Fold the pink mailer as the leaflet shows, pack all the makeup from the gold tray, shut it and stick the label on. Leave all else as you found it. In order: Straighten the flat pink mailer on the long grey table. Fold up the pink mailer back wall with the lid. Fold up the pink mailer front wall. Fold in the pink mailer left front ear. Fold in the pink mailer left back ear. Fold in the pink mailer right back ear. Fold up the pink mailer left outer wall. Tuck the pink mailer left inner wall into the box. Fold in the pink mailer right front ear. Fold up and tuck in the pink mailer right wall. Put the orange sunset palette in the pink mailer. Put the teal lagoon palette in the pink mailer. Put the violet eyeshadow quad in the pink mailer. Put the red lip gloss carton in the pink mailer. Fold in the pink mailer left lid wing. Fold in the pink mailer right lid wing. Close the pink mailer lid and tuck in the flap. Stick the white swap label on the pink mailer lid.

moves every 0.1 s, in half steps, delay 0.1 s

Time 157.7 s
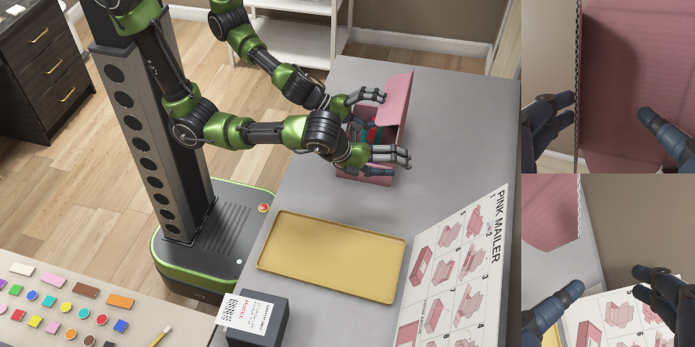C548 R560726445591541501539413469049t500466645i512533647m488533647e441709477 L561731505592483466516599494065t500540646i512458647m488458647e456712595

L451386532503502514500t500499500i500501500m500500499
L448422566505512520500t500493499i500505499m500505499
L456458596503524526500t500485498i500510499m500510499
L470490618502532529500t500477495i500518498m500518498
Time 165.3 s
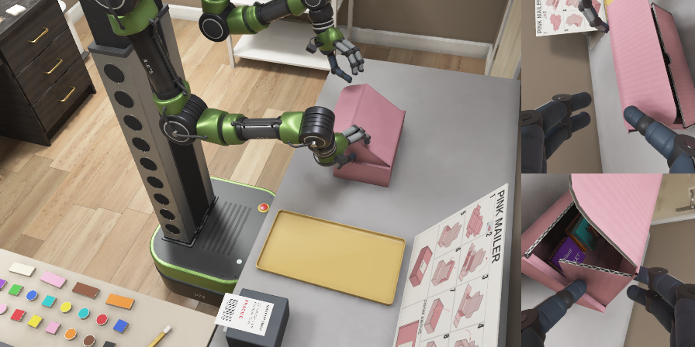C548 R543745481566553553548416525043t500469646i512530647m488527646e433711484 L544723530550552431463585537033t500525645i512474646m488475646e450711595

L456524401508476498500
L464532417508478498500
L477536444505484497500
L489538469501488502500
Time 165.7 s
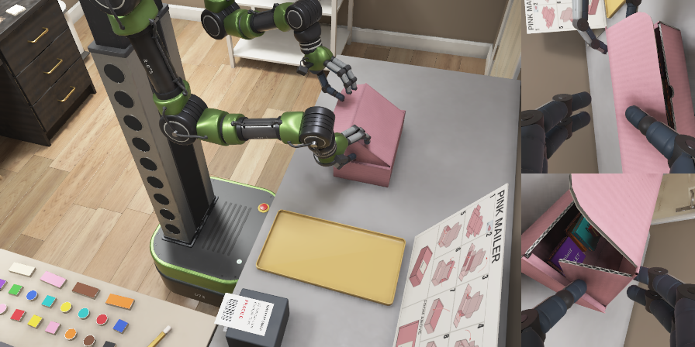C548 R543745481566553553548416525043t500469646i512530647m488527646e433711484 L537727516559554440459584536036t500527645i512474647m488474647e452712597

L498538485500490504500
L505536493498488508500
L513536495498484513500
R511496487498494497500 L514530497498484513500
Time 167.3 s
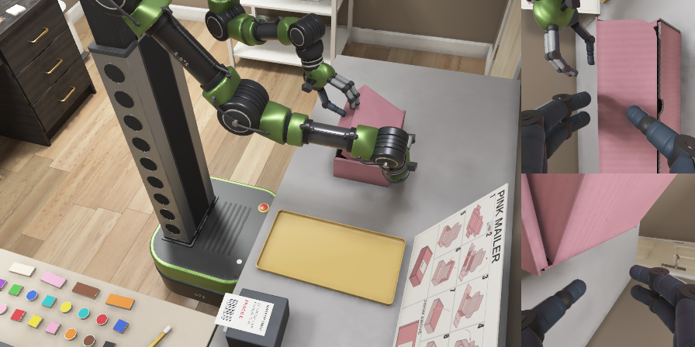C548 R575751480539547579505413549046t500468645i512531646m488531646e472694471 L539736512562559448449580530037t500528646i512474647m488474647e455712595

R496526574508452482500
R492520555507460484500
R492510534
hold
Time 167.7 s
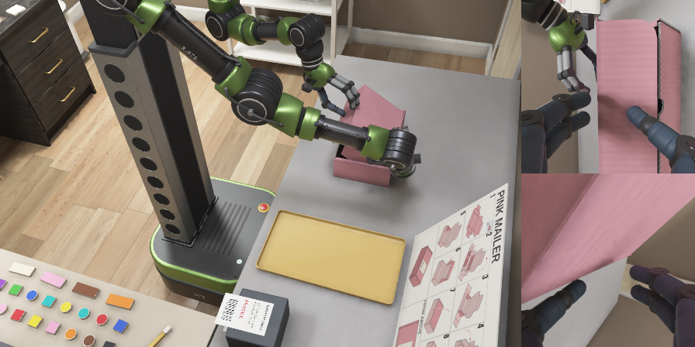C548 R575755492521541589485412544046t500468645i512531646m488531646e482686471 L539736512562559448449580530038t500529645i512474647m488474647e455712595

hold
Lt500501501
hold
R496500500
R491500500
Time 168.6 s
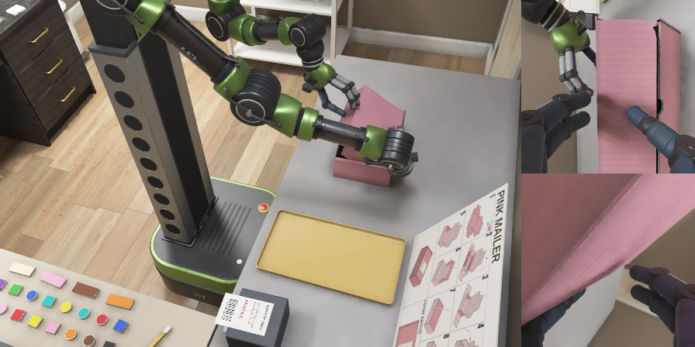C548 R572755493520541589484412544046t500468645i512531646m488531646e479689473 L540737512561561449446579529037t500528645i512474647m488474647e456712594

R490498503 L526524492503488517500
Rt500501500 L523528492504494511500
R494500501 L517528493507500505500
L509532495508508502500
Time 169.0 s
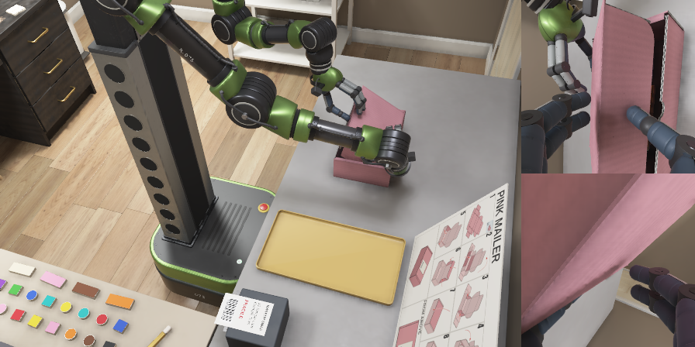C548 R572755493521541589483412544046t500467645i512531646m488531646e477691473 L544741511558567453439574528038t500529645i512474647m488474647e461712590

Rt500502500 L501532497509512500500i500501500
L493534499511514499500t500494499i500505499m500505499
L488534502510512497500
L488524502508510498500
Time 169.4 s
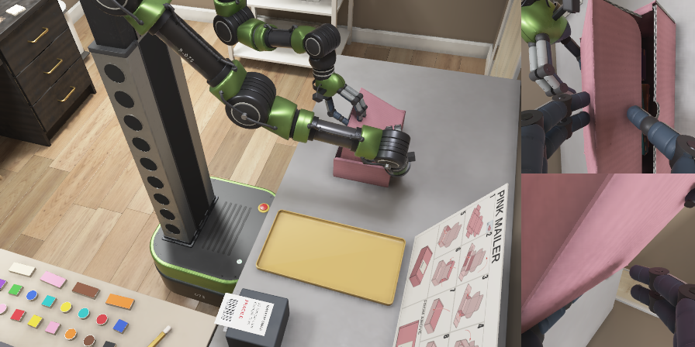C548 R571755493521541589483412544046t500467646i512531646m488531646e477691473 L543746511555569453441572536036t500528645i512474646m488475646e461712589

Lm500503499
Rt500502500
hold
L497502499
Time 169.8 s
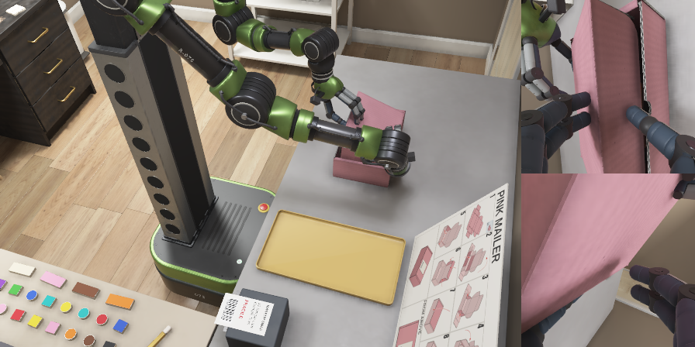C548 R571755493521541589483412544046t500468646i512531646m488531646e477691473 L543748511554570453442571539036t500528645i512474646m488475646e461712589

Rt500502500 Lm500503500
L494500501501500502500t500498500i500502500m500501500
L484498504502498508500t500501500i500501500m500501500
L476502507503496510500t500499500i500501500m500501500
L473510509t500499500i500501500m500501500
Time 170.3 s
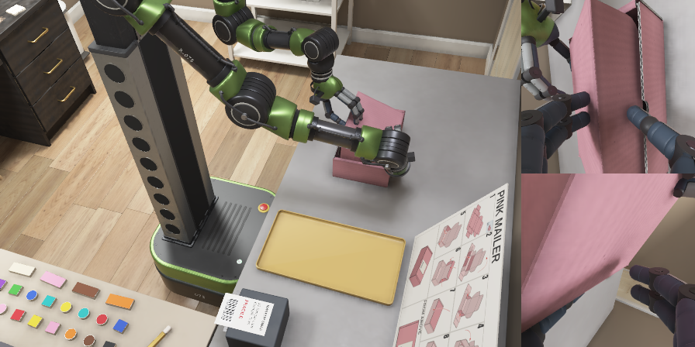C548 R571755493521541589484412544045t500468646i512531646m488531646e477691473 L541748512553571454440570539038t500529646i512473647m488474646e461712589

L473520509503498505500
Rt500500499 L475530509m500502499
Rt500499499 L479534507i500502499m500503499
Rt500499500 L483540507i500503499m500504499
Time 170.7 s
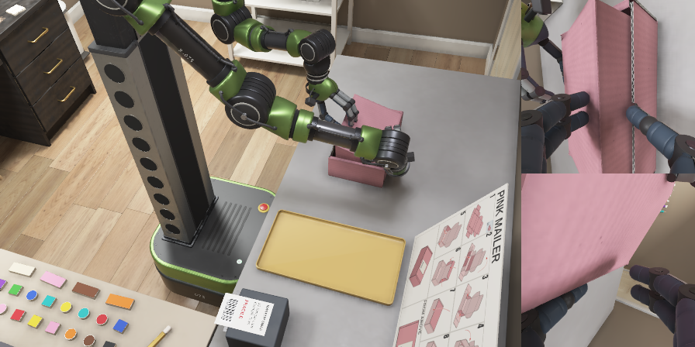C548 R571755493520540589484412544044t500469645i512531646m488531646e477691473 L538751513552573455438568539038t500528646i512472647m488472647e459712591

L487540505
L490540503m500505499
L494534501
Li500502500m500506499
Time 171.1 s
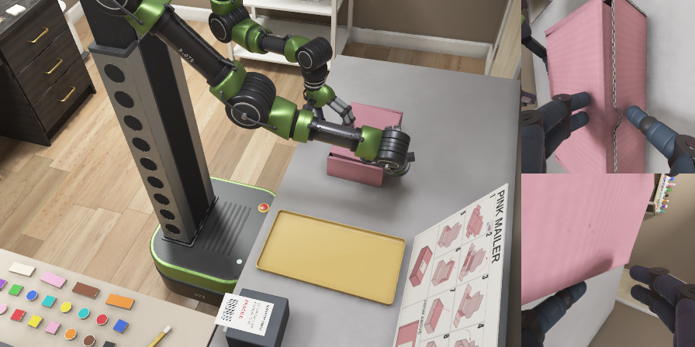C548 R571755493520540589484412544045t500468645i512531646m488531646e477691473 L536758513551573455437568539037t500528646i512474646m488473647e458712593

L497510502i500501500m500507498
Li500499500
Li500499500
Lm500507498
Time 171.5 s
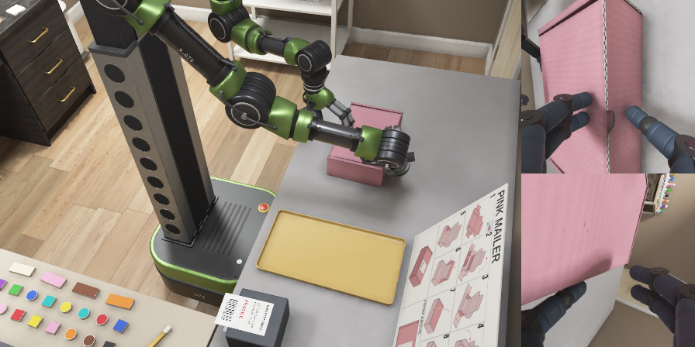C548 R571755493521540589484412544045t500468645i512531646m488531646e477691473 L536760513551573455438568539036t500528646i512474646m488474646e457712593

R500494496500502500500t500501500 L498498501m500508498
R505476465502514503500t500501500m500499500 L498480501
R510456432504528507500t500499500 L498460501500502500500
R503444408505538509500t500499500 L504444502501508497500m500503500
R488440401508544509500t500501500m500500501 L509440504502514496500i500499500m500496502
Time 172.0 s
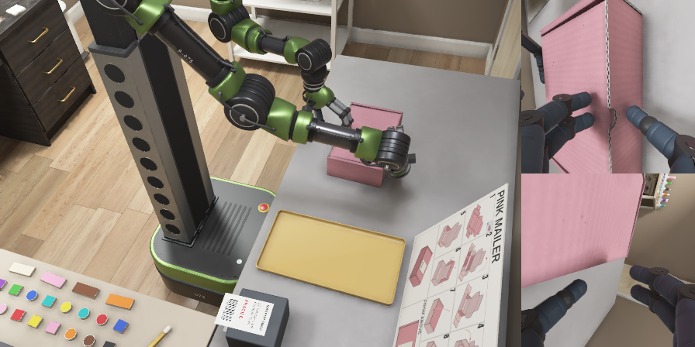C548 R572752489525540588488411544045t500469645i512531646m488531646e476691472 L536757514551573455437567539033t500528646i512474646m488480644e457712593

R468444403509546508500t500501500i500499500m500499500 L516448507505524493500m500494502
R455446408511548507500i500499500m500500501 L520458511506534490500
R447450410513548507500m500499500 L526470513508540486500m500497501
R440452414512548505500 L529480516510544485500
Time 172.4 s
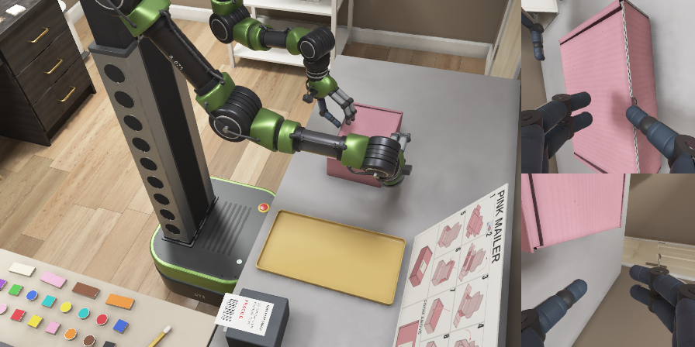C548 R569742471547538580505409540044t500469645i512530646m488530647e462699469 L538748515547572450447569549036t500528646i512474646m488476646e459712591

R431458419512546505500 L529486516511546487500m500499500
R419466426511542503500t500501500 L530488517511548487500t500499500
R402478436512538500500i500499500m500499500 L530488517514548488500i500501500
R387488447510534497500 L532488516514548488500
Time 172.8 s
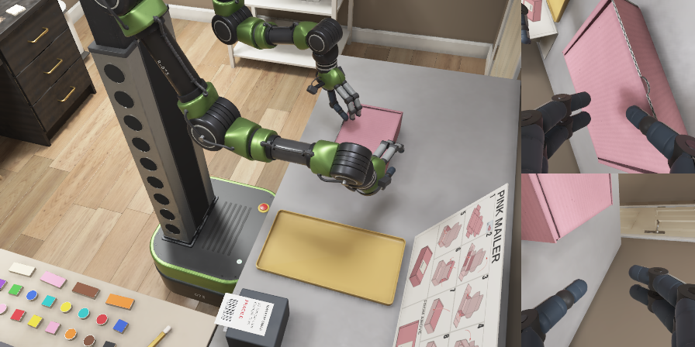C548 R560736459563535569516407533044t500469645i512530646m488530647e452704469 L542746516540572444464569563036t500528646i512474646m488475647e461712590

R373498455509530495500 L531486515515548489500
R365502461507528496500 L531486515516546491500t500499500
R360506464507526496500 L531486515517546490500
R358508465506526494500t500501500m500499500 L531488515518546492500
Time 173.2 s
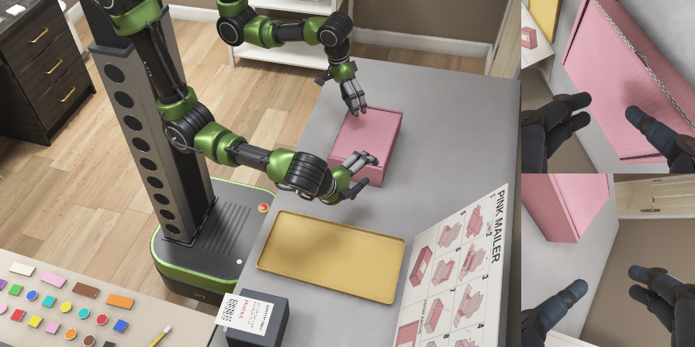C548 R538735449577531556520405524042t500470645i512529646m488529647e431711478 L548744519527575440489564576035t500526645i512474646m488474646e466712586

R358508465506526494500 L531488515518548492500
R358510465506526494500 L531490515519548494500
R361508466506528494500 L531492515519546494500i500501500m500501500
R359508467506528494500 L534492515522546494500
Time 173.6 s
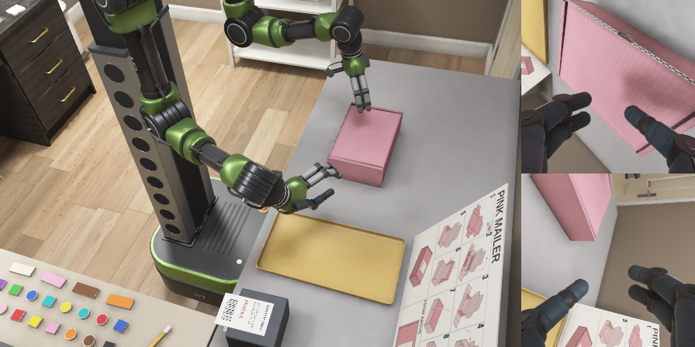C548 R519737444584527547520404519041t500471645i512529646m488528647e420712487 L552743521516580442510557581034t500526645i512474646m488474646e471711584

R359508467506526494500 L534492515523546496500
R358510465506526494500i500499500 L533492514523546496500t500499500
R360510464506526494500 L533494514524544498500
R360510464507526496500 L532494512522544499500
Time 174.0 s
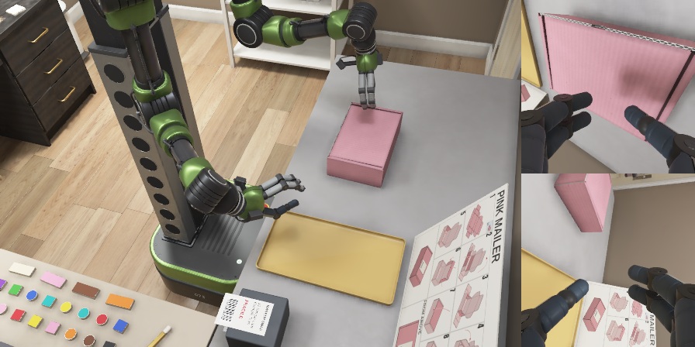C548 R496738438591523534520403512041t500471645i512529646m488528647e414711500 L558742523504586449532547582034t500526645i512475646m488475646e478709580

R360510464507526496500 L532494512525544500500
R363510460506526494500 L532492512526544501500
R373514450506526494500 L532492512527544503500i500501500m500501500
R385518434505524493500 L532494512527544503500
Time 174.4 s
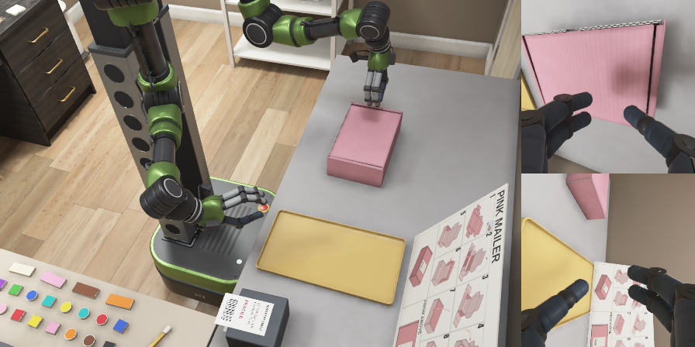C548 R474739431596519521519402506040t500471645i512528646m488528647e418710507 L563741525493592462552536577033t500525645i512475646m488475646e486707575

R401524414504520491500 L532494512527542503500
R414528397501518490500 L529494511525540504500
R423532385501516490500 L521494509520530503500
R429532379501516490500
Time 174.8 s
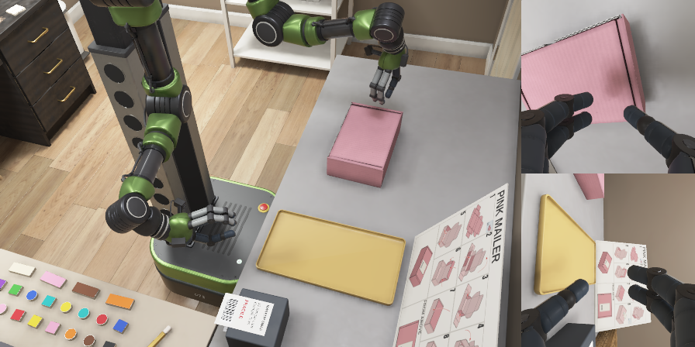C548 R456744417599513508513401501040t500471645i512528646m488528647e421712494 L568741528483596480570526566032t500525645i512476646m488476646e494702570

R433532377501516490500 L502498503
R436532378501516490500
R437532377501516490500
R439530385501516490500
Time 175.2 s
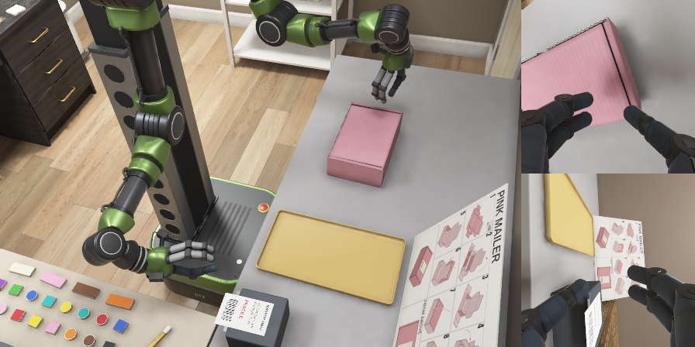C548 R446749396600507500507400499040t500471645i512528646m488528647e415711475 L569740528481597485574524563032t500525645i512476646m488476646e495702569

R456522414
hold
R489502485500504500500
R497498499
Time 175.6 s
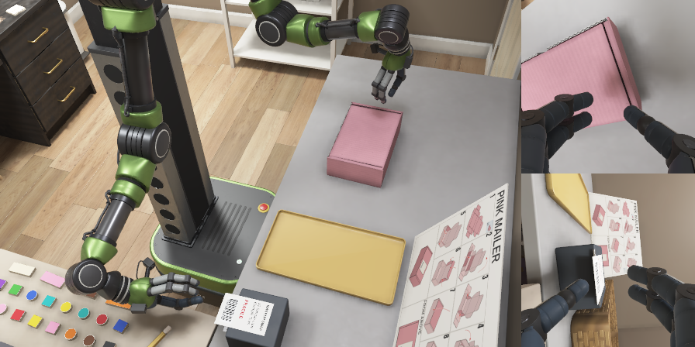C548 R439753383600503495503400498040t500471645i512528646m488528647e411708464 L569740528482597485574524563032t500525645i512476646m488476646e495702569

hold
hold
hold
R516508496499500498500t500503500i500497500m500497500
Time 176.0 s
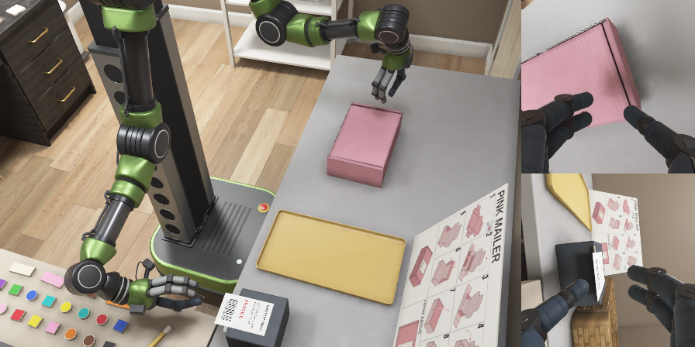C548 R439752383600503494503400499040t500471645i512528646m488528647e411709464 L569740528481597485574524563032t500525645i512476646m488476646e495702569

R534518490498500497500i500498500
R549524486497500495500t500503500i500497500m500497500
R553524484497500495500i500499500
R549518486t500505499i500496500m500496499
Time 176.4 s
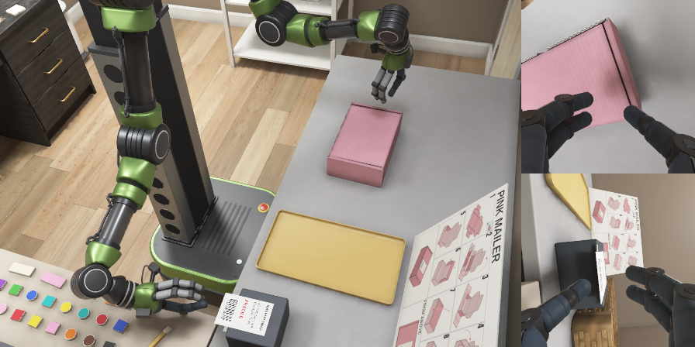C548 R443755381600502494502400499036t500473645i512526646m488526647e412708463 L569740528482597485574524563032t500525645i512476646m488476646e495702569

R545512486t500501500i500499500m500499500
R540504489t500504499i500498499m500497499
R536500491t500501500i500498500m500498500
R525498495t500502500
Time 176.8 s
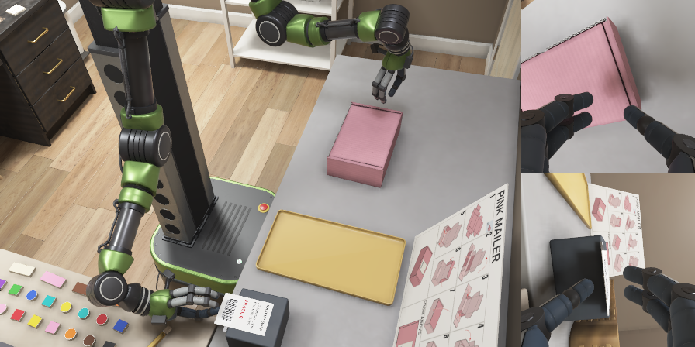C548 R451757379600500494500400500031t500476645i512524646m488524646e413707460 L569740528482597485574524563032t500525645i512476646m488476646e495702569

Rt500505498i500496499m500496499
R504498500t500500501i500498501m500499501
Rt500502500i500499500m500499500
Rt500500502i500499501m500499501
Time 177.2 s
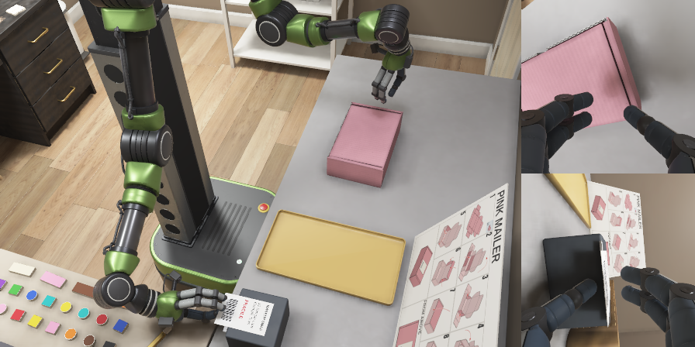C548 R454757378600500494500400500024t500480644i512521646m488521646e414707460 L569740528481597485574524563032t500525645i512476646m488476646e495702569

Rt500504500i500496500m500495500
Rt500504500
Rt500505500i500495500m500495500
Rt500505500i500495500m500495500
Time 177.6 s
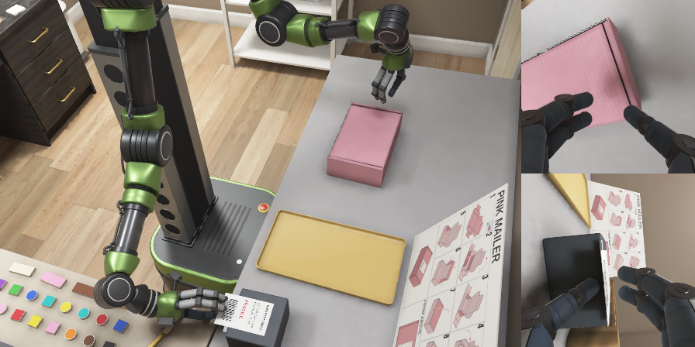C548 R454758378600500494500400500018t500482645i512518646m488517646e414707460 L569740528482597485574524563032t500525645i512476646m488476646e495702569

Rt500504500m500495500
Rt500505500i500495500m500495500
Rt500505500i500495500m500495500
Ri500495500m500495500
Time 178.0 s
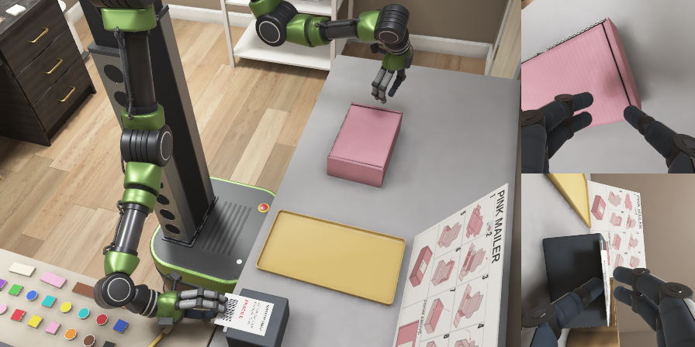C548 R454758378600500494500400500008t500488645i512513647m488512647e414707460 L569740528482597485574524563032t500525645i512476646m488476646e495702569

Rt500505500i500495500m500495500
Rt500505500i500495500m500495500
Ri500495500m500496500
R496490505t500502499i500499499m500498499
